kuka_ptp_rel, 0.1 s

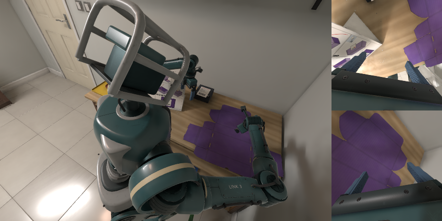R joints 77 21 -86 74 63 -47 -33, 649 -17 112, 54 38 -75, 83 -8 56, 110. L joints 64 59 -49 113 84 -111 48, 412 292 193, 0 0 -100, 0 -100 0, 110. Torso joints 323. Base. Camera -11 -340 776, 29 65 -71, 92 -38 3

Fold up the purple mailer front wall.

R: PTP_REL {A1 0.75, A2 0.00, A3 0.28, A4 -0.94, A5 2.20, A6 -5.18, A7 1.05}
L: PTP_REL {A1 -0.14, A2 0.03, A3 -0.05, A4 0.04, A5 -0.11, A6 0.14, A7 -0.02}
SET_torso({t1 1.1})
